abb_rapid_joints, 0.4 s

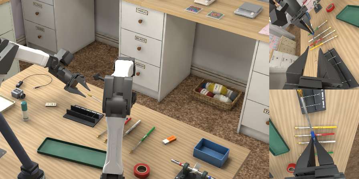R joints 23 24 78 71 85 109, 427 -82 915, 7 13 -99, 99 6 8, 8. L joints 13 24 101 23 29 72, 424 41 948, 5 -91 -41, -60 30 -74, 30. Camera -815 -812 1978, 74 37 -56, 47 -88 3
T_ROB_R: MoveAbsJ [23.0,24.3,78.1,70.9,84.6,109.4], vmax, fine, tool0;
T_ROB_R: g_MoveTo 7.6;
T_ROB_L: MoveAbsJ [13.1,23.6,101.0,23.3,29.0,71.5], vmax, fine, tool0;
T_ROB_L: g_MoveTo 30.0;

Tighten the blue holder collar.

T_ROB_R: g_MoveTo 0.0;
T_ROB_L: MoveAbsJ [14.9,23.6,104.1,14.9,27.3,72.6], vmax, fine, tool0;
T_ROB_L: g_MoveTo 24.0;
